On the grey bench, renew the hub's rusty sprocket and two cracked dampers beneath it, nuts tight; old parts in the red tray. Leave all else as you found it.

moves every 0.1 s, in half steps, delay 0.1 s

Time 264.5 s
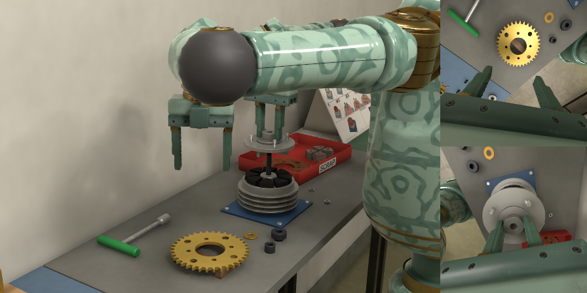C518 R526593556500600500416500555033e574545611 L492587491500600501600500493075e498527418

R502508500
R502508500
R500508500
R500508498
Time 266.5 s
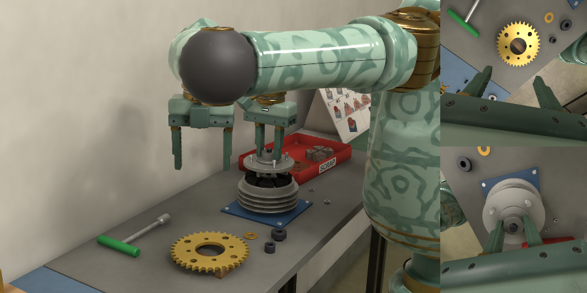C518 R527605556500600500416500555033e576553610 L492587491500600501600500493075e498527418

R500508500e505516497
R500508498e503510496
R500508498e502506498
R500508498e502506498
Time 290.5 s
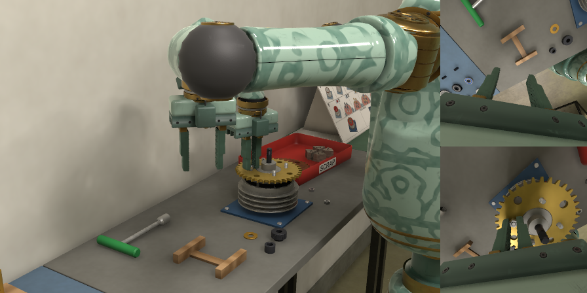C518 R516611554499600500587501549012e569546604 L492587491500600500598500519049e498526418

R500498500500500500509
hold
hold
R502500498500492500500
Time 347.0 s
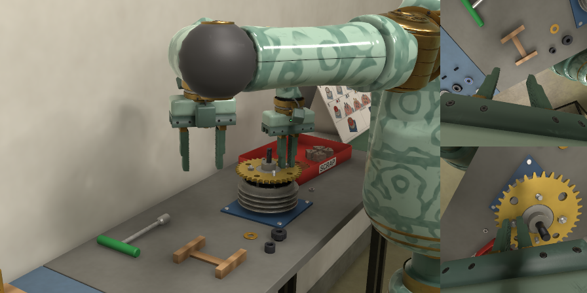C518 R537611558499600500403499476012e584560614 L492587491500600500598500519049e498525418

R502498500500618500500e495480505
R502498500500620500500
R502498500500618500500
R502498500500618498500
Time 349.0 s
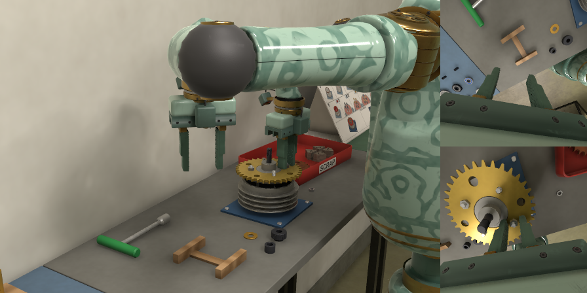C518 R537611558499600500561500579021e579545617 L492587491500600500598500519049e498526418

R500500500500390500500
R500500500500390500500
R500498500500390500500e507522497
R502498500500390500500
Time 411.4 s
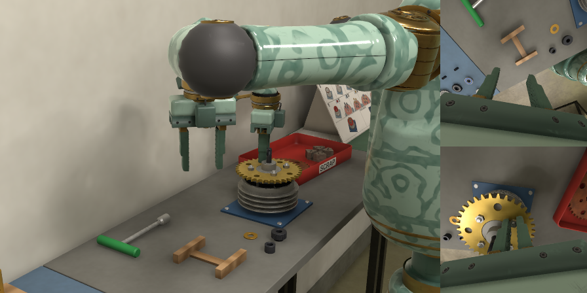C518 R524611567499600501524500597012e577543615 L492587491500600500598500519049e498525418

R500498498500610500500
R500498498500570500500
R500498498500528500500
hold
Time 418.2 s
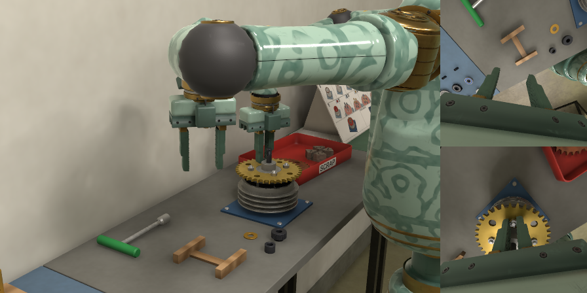C518 R524611567500600501589500545012e576539614 L492587491500600500598500519049e498525418

R502498500500492500500
R502498500500452500500
R502500500500406500500
R500500500500384500500
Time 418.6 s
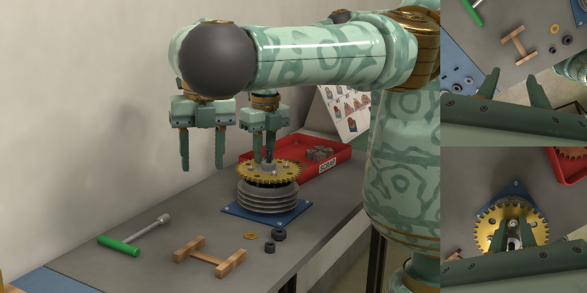C518 R525611566500600501582500557021e576540615 L492587491500600500598500519049e498525418

R500498500500382500500
R500498500500382500500e508528499
R500500500500382500500
R502500500500382500500
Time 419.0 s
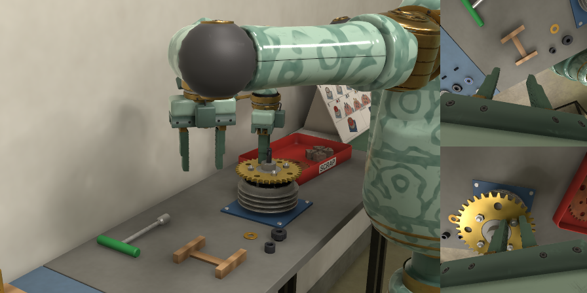C518 R524611566499600501521499598021e578545615 L492587491500600500598500519049e498525418

R502500500500380500500
R500500500500380500500
R500500500500382500500
R500500500500382500500
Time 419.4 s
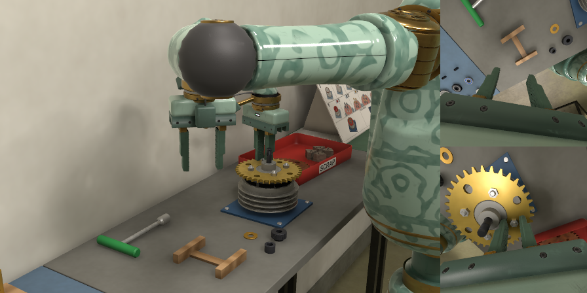C518 R525611566499600500430499572021e579550614 L492587491500600500598500519049e498525418

R500498500500382500500e505526495
R500500500500382500500
R502500500500382500500
R502498500500382500500
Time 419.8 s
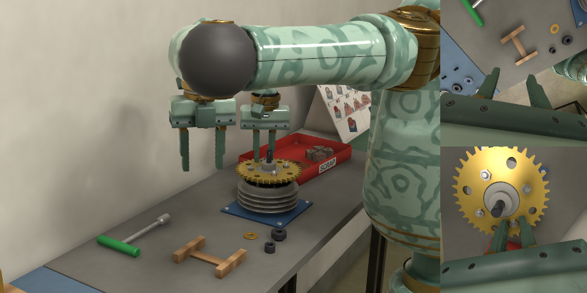C518 R524611566500600500400500493021e580555613 L492587491500600500598500519049e498525418

R502500500500380500500
R500500500500380500500
R500500500500380500500e506526491
R500498498500382502500
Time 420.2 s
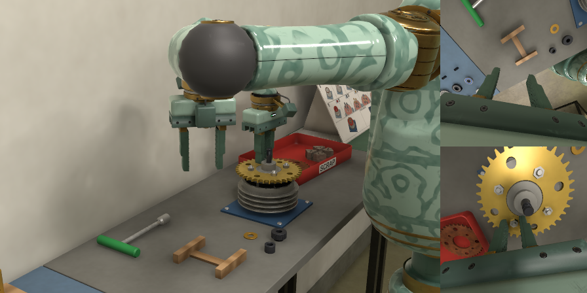C518 R525611567500600500433500426021e581558612 L492587491500600501598500519049e498525418

R500500498500382502500
R500500500500382500500
R502500500500380500500
R502498500500380500500e506524489
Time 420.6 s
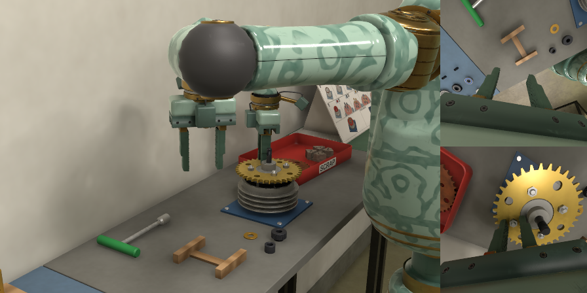C518 R524611566500600500524501403021e582563610 L492587491500600500598500519049e498525418

R502500500500390500488
R500500500500430500500
hold
R500500500500496500500
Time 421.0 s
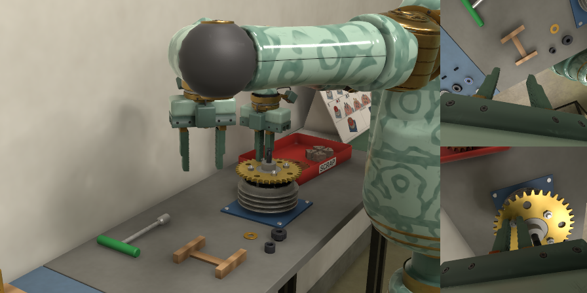C518 R525611567500600500583501444012e583567609 L492587491500600500598500519049e498525418

R500500500500508500497
R500500500500548500497
R500500500500592500505
R500500500502616500500
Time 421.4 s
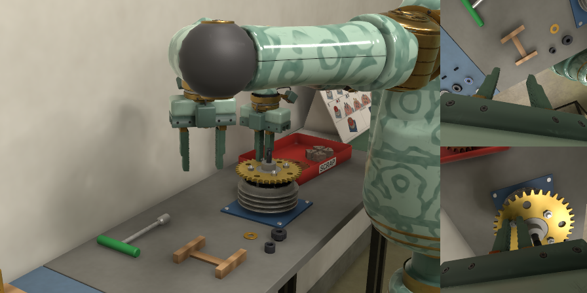C518 R525611566500600500581501441012e583566609 L492587491500600500598500519049e498525418

R500500500502620500500e497482508
R500500500500618500500
R500500500500618500500
R500500500500618500500
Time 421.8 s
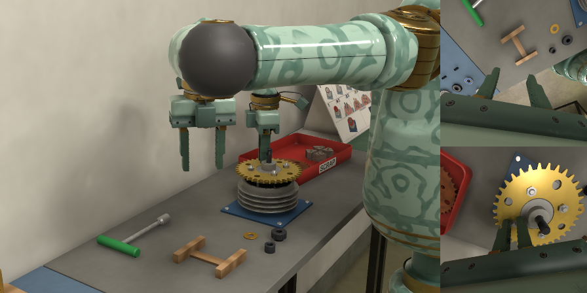C518 R525611566500600501511501401012e582562611 L492587491500600500598500519049e498525418

R500500500502620500500
R500500500502620500500e495484505
R500500500500620500500
R500500500500618500500
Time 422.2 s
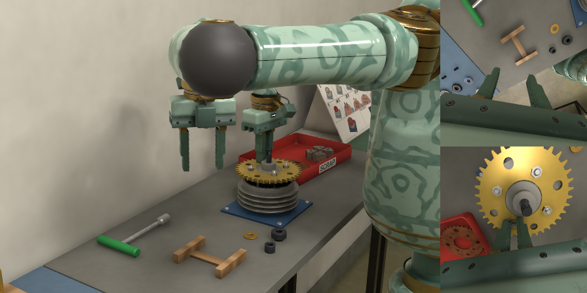C518 R524611566500600501423500436012e581557612 L492587491500600500598500519049e498525418

R502500500500618500500
R502500500500618500500
R502500500502618500500
R502500500502620500500e495482503
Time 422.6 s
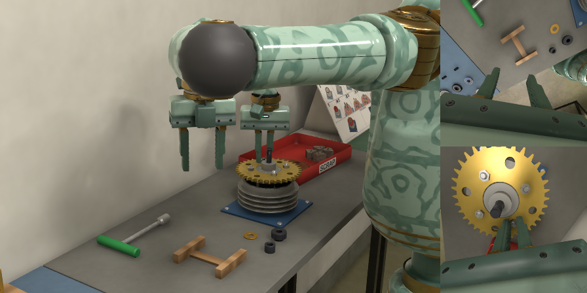C518 R524611566499600500401499517012e580553614 L492587491500600500598500519049e498525418

R500500500500620500500
R500500500500618500500
R500500500500618500500
R500500500500618500500
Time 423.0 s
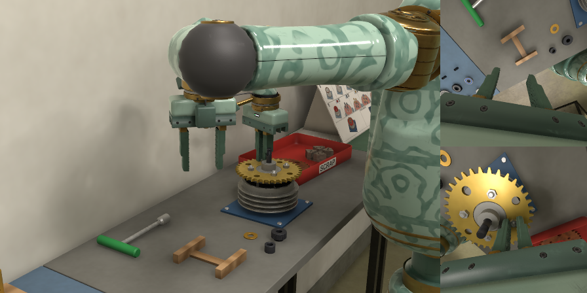C518 R524611566500600501450499587012e579548614 L492587491500600500598500519049e498525418

R500500498500620500500
R502500498500618500500e496484501
R502500498500618502500
R500500498500618502500
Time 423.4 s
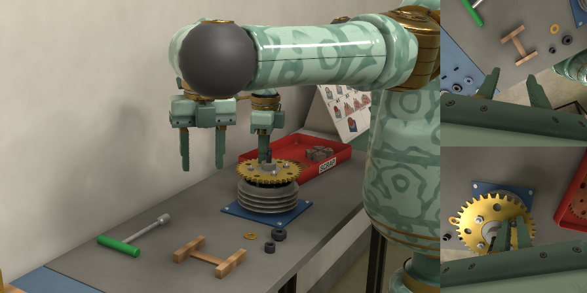C518 R524611567500600501534499594012e577544615 L492587491500600500598500519049e498525418

R500500498500612500500
R500500498500570500500
R500500498500528500500
hold
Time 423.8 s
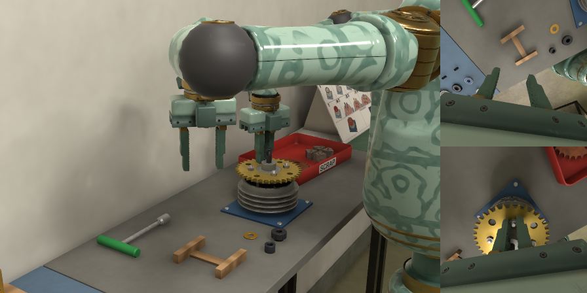C518 R525611567499600501587500550012e576539615 L492587491500600500598500519049e498525418

hold
R500500498500498500510
R500500498500498500509
R500498500500492500500
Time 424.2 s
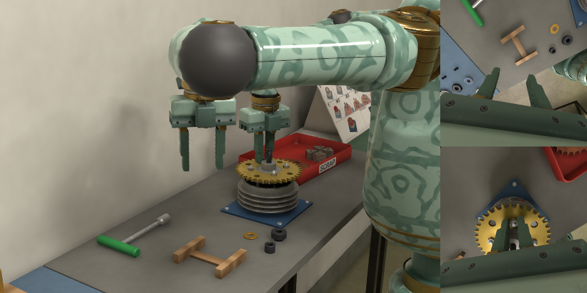C518 R525611567500600501589500545022e576539614 L492587491500600500598500519049e498525418

R500498500498456500500
R502498500498414500500
R502500500500394500500
R500500500500390500500
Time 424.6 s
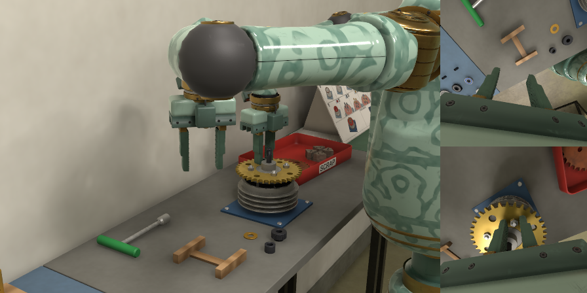C518 R524611566500600500577500563022e577541615 L492587491500600500598500519049e498525418

R500500500500390500500e508528499
R500498500500390500500
R502500500500392500500
R502500500500390500500
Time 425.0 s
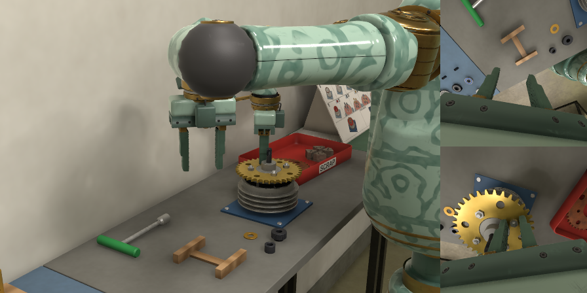C518 R524611566500600500498500600021e578546615 L492587491500600501598500519049e498525418

R500500500500390500500
R500500500500390500500
R500500500500390500500
R500498500500390500500
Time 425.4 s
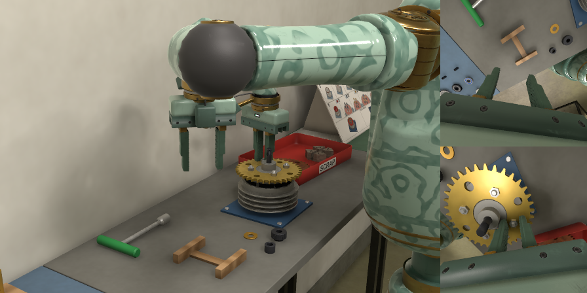C518 R524611566500600500427500568021e579550614 L492587491500600500598500519049e498525418

R502498500500390500500
R502500500500390500500e507526495
R500500500500390502500
R500500500500392500500
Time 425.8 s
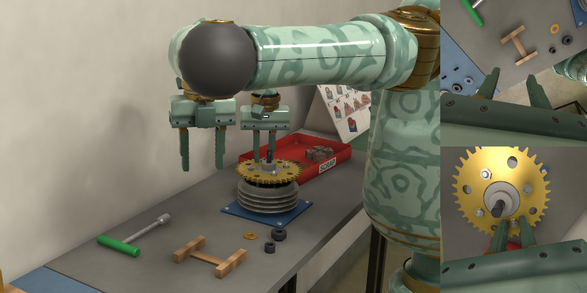C518 R525611567500600500400500504021e580554613 L492587491500600500598500519049e498525418

R502500500500390500500
R500500498500390500500
R500500498500390500500
R500498500500392500500
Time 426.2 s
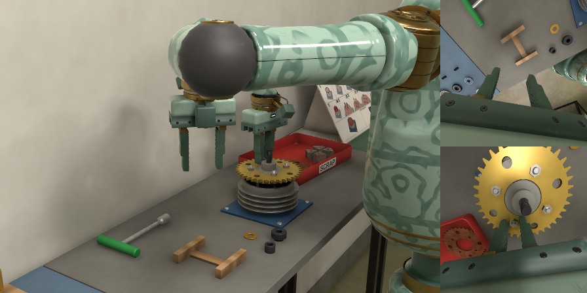C518 R524611566500600500436500423021e581558612 L492587491500600500598500519049e498525418

R502498500500392500500e508524491
R502500500500390500500
R502500500500390500500
R500500500500392500500
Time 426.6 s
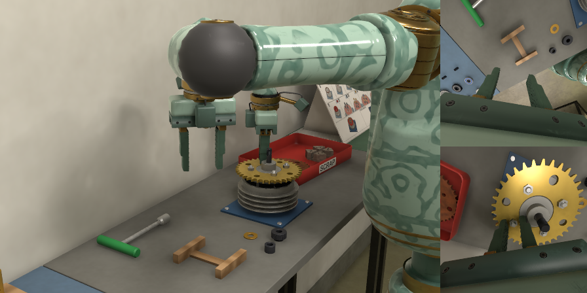C518 R525611566500600501510501401021e582563610 L492587491500600500598500519049e498525418

R500500500500390500500
R500500500500398500500
R500500500500436500500
R502500500500476500500
